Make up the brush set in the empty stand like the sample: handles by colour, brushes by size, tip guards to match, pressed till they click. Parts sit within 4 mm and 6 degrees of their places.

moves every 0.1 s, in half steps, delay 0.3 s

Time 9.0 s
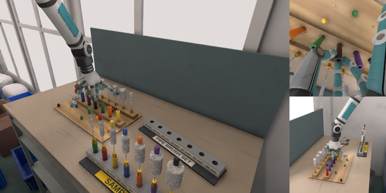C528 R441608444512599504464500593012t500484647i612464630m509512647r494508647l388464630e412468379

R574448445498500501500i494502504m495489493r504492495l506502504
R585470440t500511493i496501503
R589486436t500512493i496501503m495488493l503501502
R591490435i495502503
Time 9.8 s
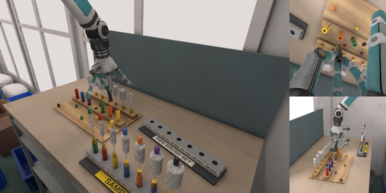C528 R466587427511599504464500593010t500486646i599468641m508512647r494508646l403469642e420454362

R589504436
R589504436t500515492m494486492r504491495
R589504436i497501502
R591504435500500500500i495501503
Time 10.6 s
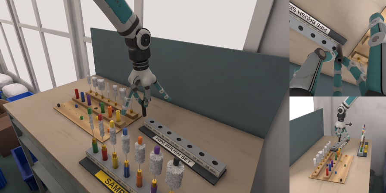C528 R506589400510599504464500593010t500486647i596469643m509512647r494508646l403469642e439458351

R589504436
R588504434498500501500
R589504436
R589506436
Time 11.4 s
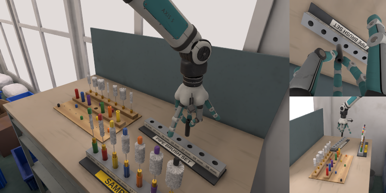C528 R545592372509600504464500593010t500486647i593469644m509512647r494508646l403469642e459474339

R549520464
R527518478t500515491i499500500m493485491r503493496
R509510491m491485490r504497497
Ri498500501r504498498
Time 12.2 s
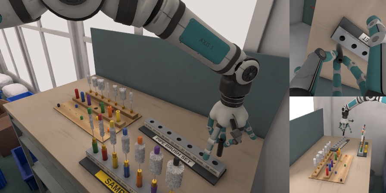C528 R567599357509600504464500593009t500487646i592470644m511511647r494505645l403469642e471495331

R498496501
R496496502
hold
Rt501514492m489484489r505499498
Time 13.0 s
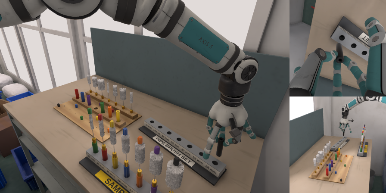C528 R567598357510599503464500593009t500487646i589471645m511511647r494506645l403469642e471494332

R495488489495502513500t501513492m488484488r505499498
R492490484495502518500
R494504487
R495516494
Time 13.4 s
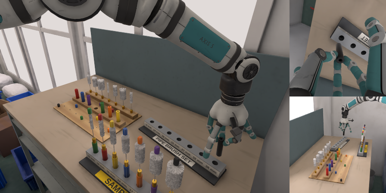C528 R567598357507600502465500593009t500487646i589471645m511512647r494507645l403469642e471496332

R496512497t501513492m487484487r505500498
Rt501513492
R497498499t501513492
Rt501512493r505500499
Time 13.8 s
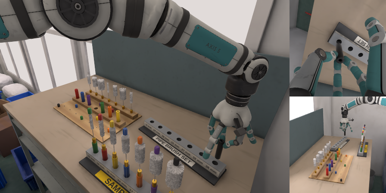C528 R566599354499600500465499594009t500487646i589471645m511512647r494507645l403469642e473503331

R497498499t501512493
R497506499501502502500t501512493m487483488
R496516497504502503500t501512493m487483487
R496528497t501512493r506500498
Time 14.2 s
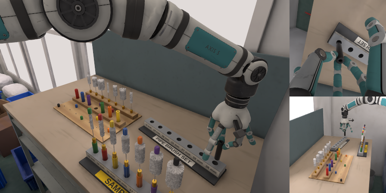C528 R566599354499600500465499594010t500488646i589471645m510512647r494507646l403469642e473503331

R496534497t501512493m486483487
R497534499502500499500t501512493
R497532499t501512493
R497528499t501512493m486482486
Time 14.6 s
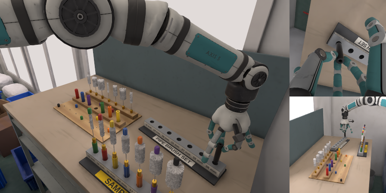C528 R566603354498600502466498594010t500488646i589471645m510513647r494508646l403469642e473506331

R496522500t502512493
R496510500t502512493
Rt502511493m486483487
Rt502511493
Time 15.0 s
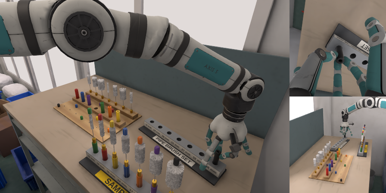C528 R566611354498600502466497594010t500488646i589471645m510513647r494508646l403468642e474512331

Rt502511494
Rt501509495m489487490r504500499l498499499
R497500499t500503499m496495498r501500500l499500500
Rt500499500m500501500r500501500
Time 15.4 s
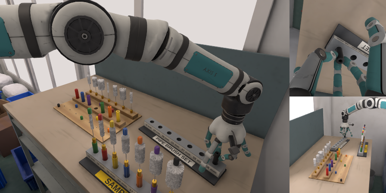C528 R566612354498600503466497594009t500488646i589471645m510513647r494508646l403468642e474512331

R497500499r500501500l501500501
Rt500499499m500500499
Rm500500499r499501500
Rt500497500i502499499m502502500r498504500l498500499
Rt500492500i509497495m504505499r495508500l494498496
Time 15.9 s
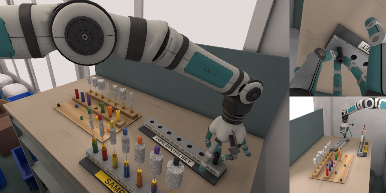C528 R566612354498600503466497594012t500486646i589471645m511514648r493508646l403469642e474513331

Rt500491500i513496492m504505499r495508500l492497494
Rt500495501i513496492m501503500l494498495
Rt500499501i511496492m499500500l491497493
R497496499i509497494r499502501
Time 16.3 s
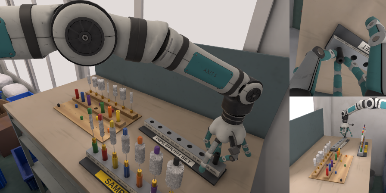C528 R566612354498600502466497594019t500482646i592470644m512516647r492511646l401468641e474513331

R497492499i507498495
R497482499i506498495
R496466500l496499497
R486444509l496499496
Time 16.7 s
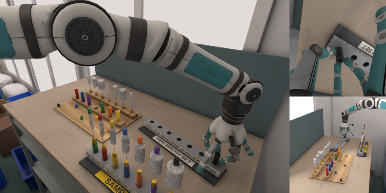C528 R566612354498600502466497594028t500478647i606465634m513518647r488517646l394465636e474513331

R471430518
R446442536i501500499l497499497
R423464554501498497500
R413476563
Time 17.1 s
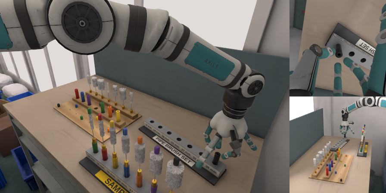C528 R565605355498600503466497594028t500478647i612464630m513518646r487518647l390464632e473506331

R408478563499500498500
R408484563499502498500
R409486565501500497500
R409486565
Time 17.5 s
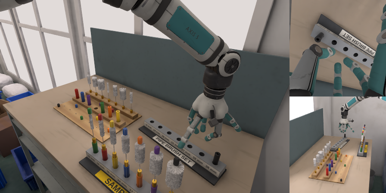C528 R551596365500600503465497594028t500478647i613464629m513518646r487518647l387463629e466484336

R408486563502500499500
R408488563
R409490565499500498500
R409490565501500497500
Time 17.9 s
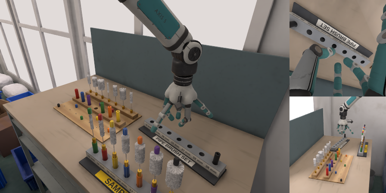C528 R531593380502600503466498594028t500478647i613464629m513518646r487518647l387463629e455470343

R408490563
R410490562502500499500
R411490564501500497500
R408490563
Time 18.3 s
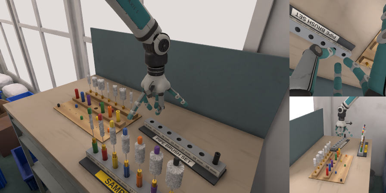C528 R511591395504600503466499594028t500478647i613464629m513518646r487518647l387463629e444462349

R408492563
R410492562501500497500
R410494562
R410494562
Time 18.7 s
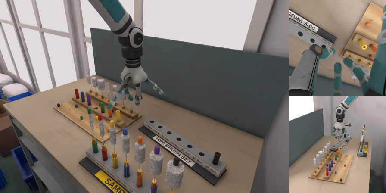C528 R491589409506600503466499594028t500478647i613464629m513518646r487518647l387463629e434457355

R411496564502500499500
R411496564501500497500
R408498563
R408502563501500497500
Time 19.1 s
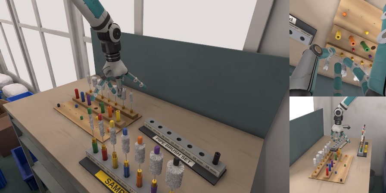C528 R471588424507600503466499594028t500478647i613464629m513518646r487518647l387463629e424455361

R410504562
R412510561502500499500
R413518560502500499500
R430540548
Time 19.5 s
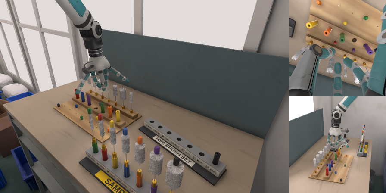C528 R452589438510599503466500594028t500478647i613464629m513518646r487518647l387463629e414456368

R450556535502500499500
R473554517
R490538502
R500518496
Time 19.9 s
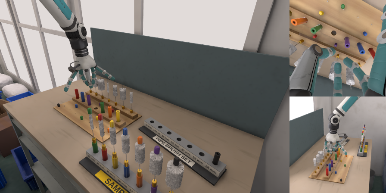C528 R434594451511599504466500594028t500478647i613464629m513518646r487518647l387463629e406462377

hold
hold
hold
hold
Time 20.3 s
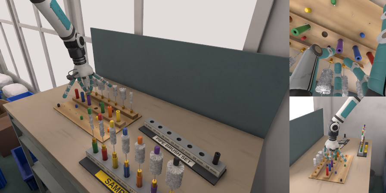C528 R430603454511599504466500594028t500478647i613464629m513518646r487518647l387463629e406468381

hold
hold
R500498496
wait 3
R497510493500498500500
R493524490t500502500m499499500r501498500
R494532492499498498500t500505500m497496500r503496500
